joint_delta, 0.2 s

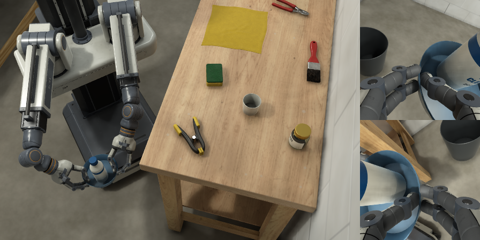R joints 28 76 42 40 -75 34, 536 -254 712, 36 52 -78, 39 -84 -38, 0, tips 0 -8 145, 12 6 146, -12 6 146. L joints -21 69 10 52 -30 43, 552 -124 713, 51 -62 -60, -60 -75 27, 0, tips 0 7 145, 12 -7 146, -12 -7 146. Torso joints 501. Camera 1252 -171 2086, -48 24 -84, 49 87 -3

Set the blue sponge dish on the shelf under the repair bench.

R500506499499495504500t500512494i500490495m500489495 L500506498493495509500t500487494i500511495m500511495 T473
